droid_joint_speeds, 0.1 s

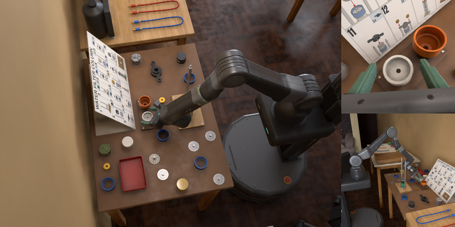R joints 3 62 75 94 -26 113, 703 -126 66, 56 -47 -68, -64 -77 0, 74. Torso joints 458. Base. Camera 768 539 1499, -11 -42 -90, -98 19 3

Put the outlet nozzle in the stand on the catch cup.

[0.00, 0.00, 0.01, -0.02, 0.00, 0.02, 0.32, -0.001, 0.000, 0.000, 0.00]
